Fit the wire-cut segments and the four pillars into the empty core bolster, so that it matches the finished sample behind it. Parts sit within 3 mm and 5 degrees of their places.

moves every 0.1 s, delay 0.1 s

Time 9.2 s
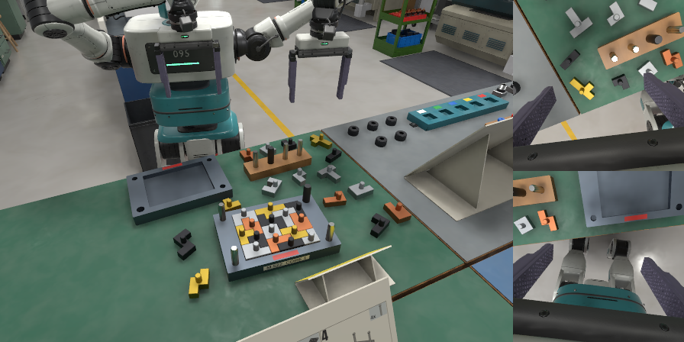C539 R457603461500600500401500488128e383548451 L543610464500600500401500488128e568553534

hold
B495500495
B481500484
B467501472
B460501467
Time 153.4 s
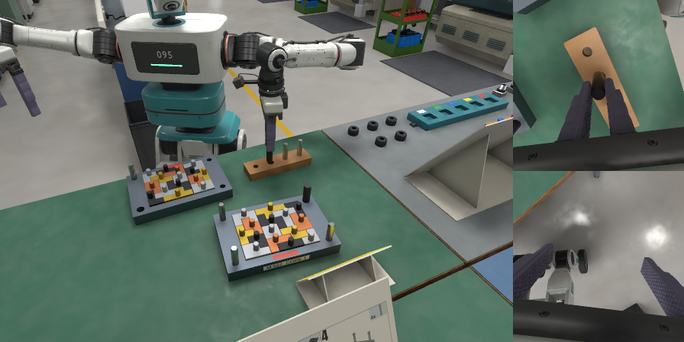C539 R332611457500600500408499539128e300575517 L508639448500600500492500600019e569586490

L456484475e475464450
L447488470e466462446
L445490469e459467449
L444493469e455474453
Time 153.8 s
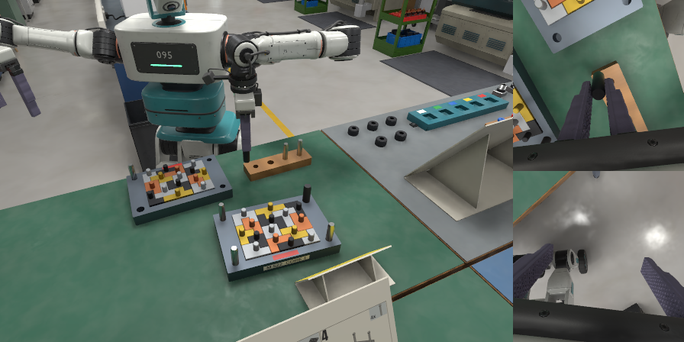C539 R332611457499600500408499539128e300575517 L486633436501600501492499600019e554570467

L444494469e452480458
L444495468e450484463
L444496468e448489467
L445497468e446493472
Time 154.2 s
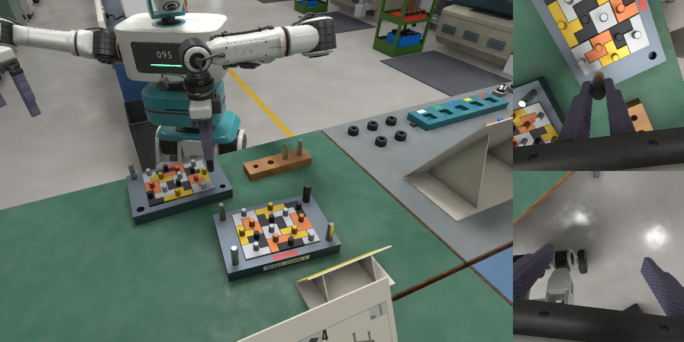C539 R332611457499600500408499539128e300575517 L465631425500600501492499600019e538564453

L445499468e444497476
L444500468e441501479
L445501468e441503484
L447506468
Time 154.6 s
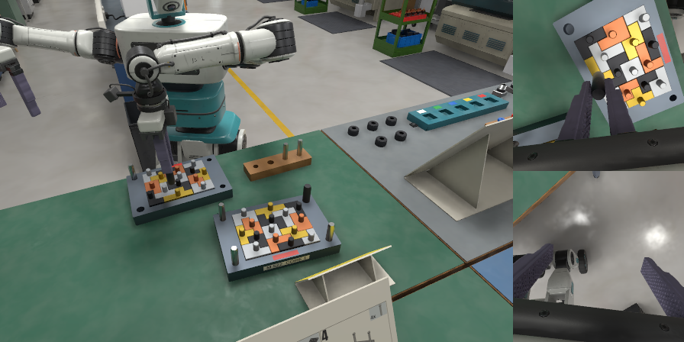C539 R332611457499600500408499539128e300575517 L437631410500600501492499600019e505563440

L452510471
L468516481
L487520490
L499514495
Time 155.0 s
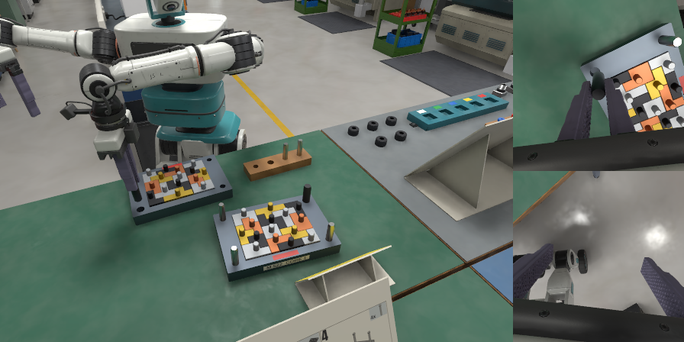C539 R332611457500600500408499539128e300575517 L423638401500600500492500600019e488569438

hold
hold
L500499500
L500500500
L501504500
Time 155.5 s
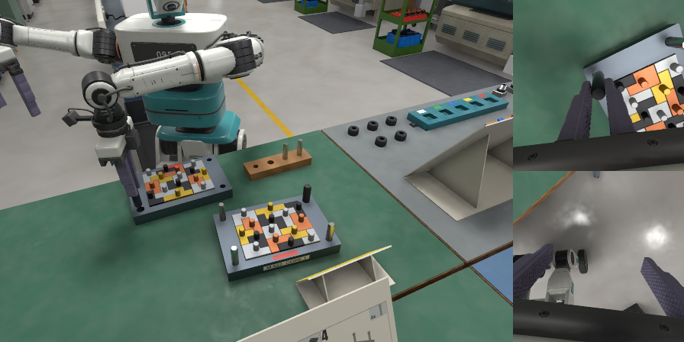C539 R332611457500600500408500539128e300575517 L423639401500600500492500600019e489569438

L501508500
L501509499
L501509499
L500510500e500501500
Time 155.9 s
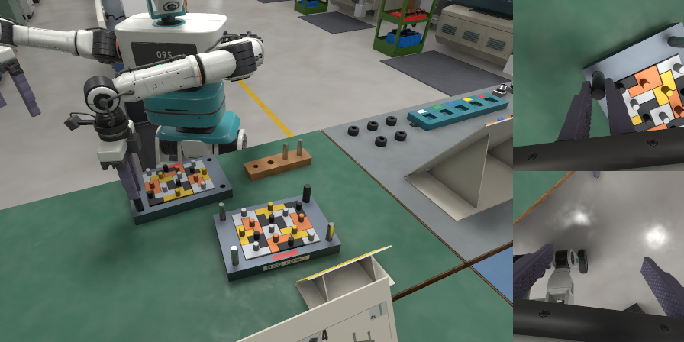C539 R332611457500600500408500539128e300575517 L423642401500600500492500600019e489571437

L500512500
L500512500
L500511500
L500506500
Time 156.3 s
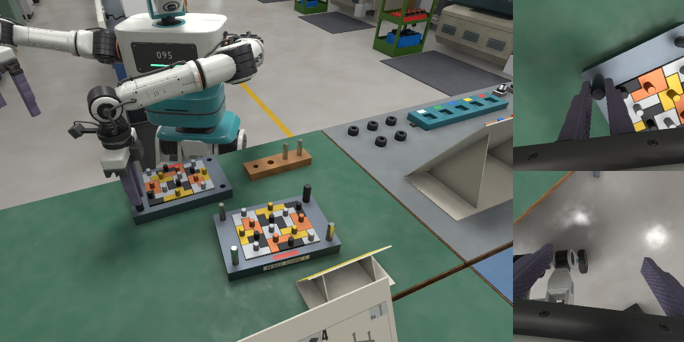C539 R332611457500600500408499539128e300575517 L423648401500600500492500600019e489573437

hold
hold
L500502500500500500510
L500502500500500500509
hold
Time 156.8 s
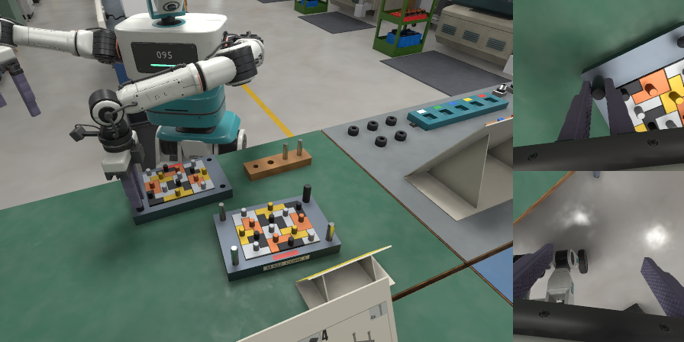C539 R332611457500600500408500539128e300575517 L423648401500600500492500600025e489573437

L500501500
L500494500
L500485500
L501478501500500500508
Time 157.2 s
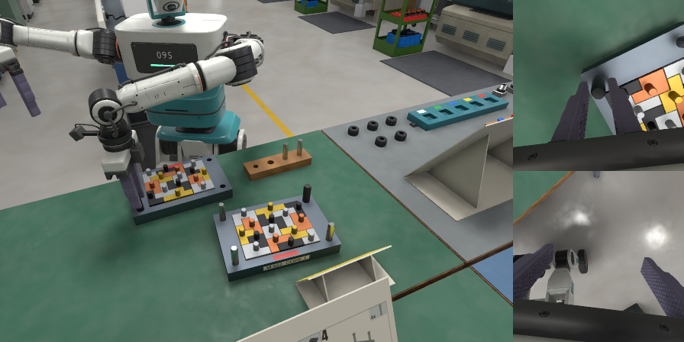C539 R332611457500600500408499539128e300575517 L423646401500600500492500600028e489572437

L504475503
L515477508
L532483517e537483505
L545487524e552483509
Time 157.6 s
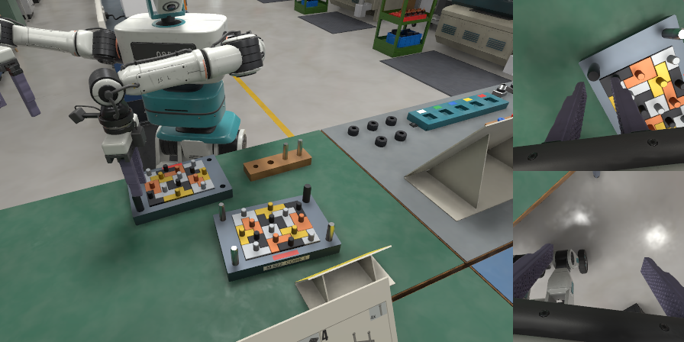C539 R332611457500600500408500539128e300575517 L430636405500600500492500600036e498566438

L552491529e558489513
L554494530e559494517
L555496530e557498520
L556497531e555501524
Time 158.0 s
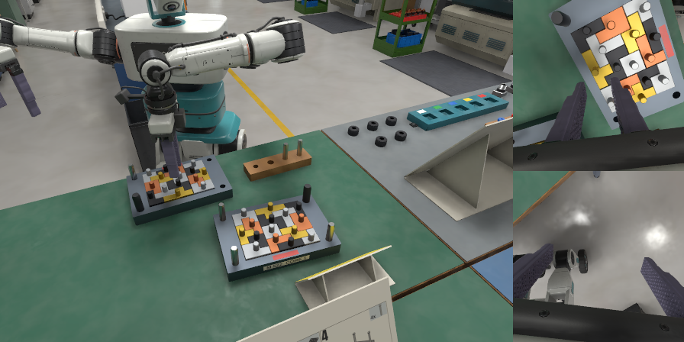C539 R332611457500600500408500539128e300575517 L453633417499600499492501600036e524563446

L556498531e554505529
L555499530e551508533
L555500530
L555501531
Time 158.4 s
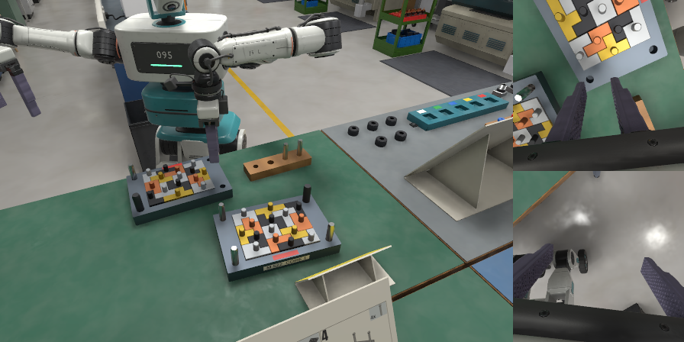C539 R332611457500600500408500539128e300575517 L477632430499600499492501600036e547567460

L556502531
L556502530
L556503530
L554505530
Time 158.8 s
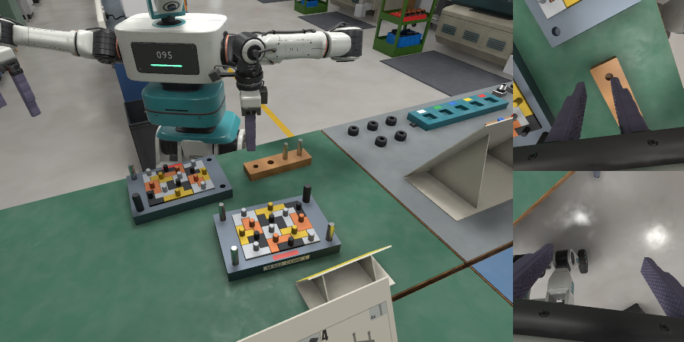C539 R332611457500600500408500539128e300575517 L501633443499600499492501600036e565580482

L553508530
L545510525
L531512517
L518510509
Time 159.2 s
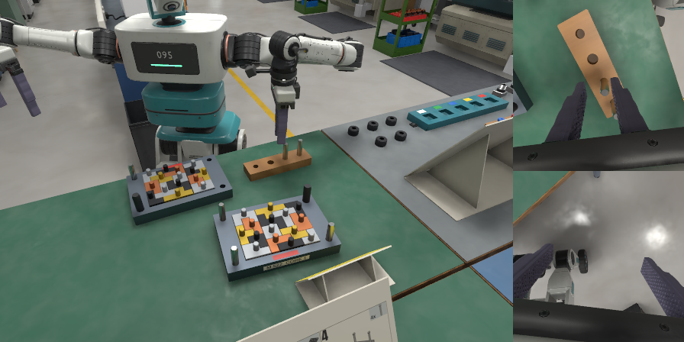C539 R332611457500600500408500539128e300575517 L520637454499600499492501600036e572595504

hold
L502501501
hold
hold
L500509500
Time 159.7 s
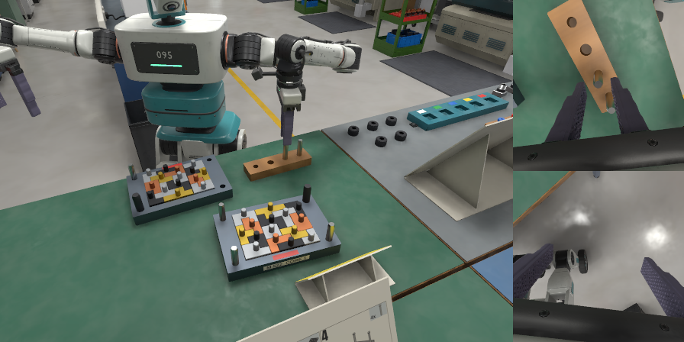C539 R332611457500600500408500539128e300575517 L522639455500600500492500600036e572596506

L501517500501499500500
L501519500e500507505
L500517499
L500513500
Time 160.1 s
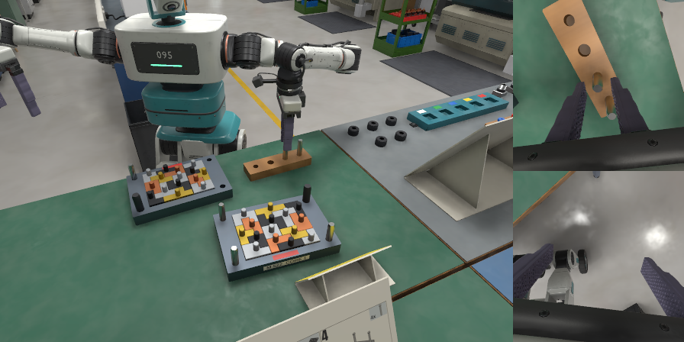C539 R332611457500600500408499539128e300575517 L522644455500600501491499600036e572597507

L500508500499500500464
L500503500
L500501500
hold
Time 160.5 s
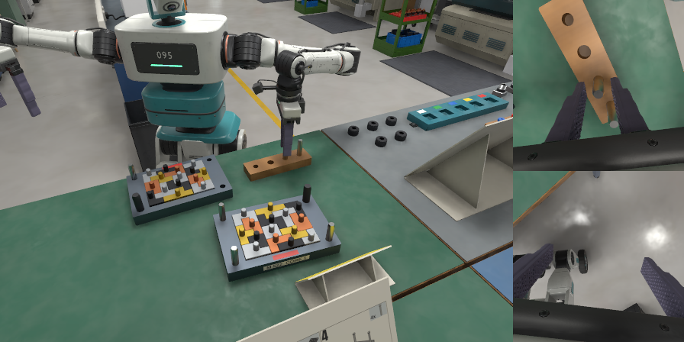C539 R332611457500600500408500539128e300575517 L522648455500600500491500600034e572599509

hold
hold
L500498500
L500491500
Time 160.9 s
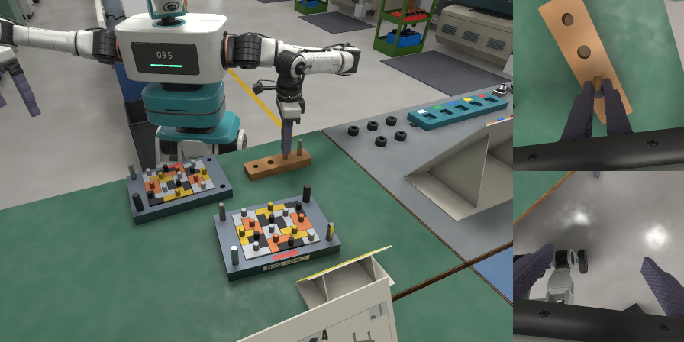C539 R332611457500600500408499539128e300575517 L522648455500600500491500600015e572598509

L499482500
L495476500
L486475500
L468480499
